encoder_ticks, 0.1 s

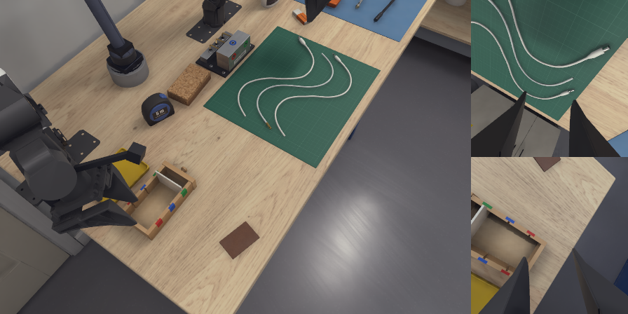R joints -14 -28 134 49 83 119, 335 -307 122, 44 2 -90, 67 -67 31, 52. L joints -17 0 105 61 70 -3, 351 330 126, 32 -27 -91, -14 94 -32, 52. Camera 640 -403 717, -31 41 -86, 82 57 -2
1889,1731,3571,2607,2988,3407,52,1854,2050,3241,2744,2839,2011,52

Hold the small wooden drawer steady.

1894,1730,3571,2607,2989,3387,22,1871,2049,3249,2744,2837,2011,22
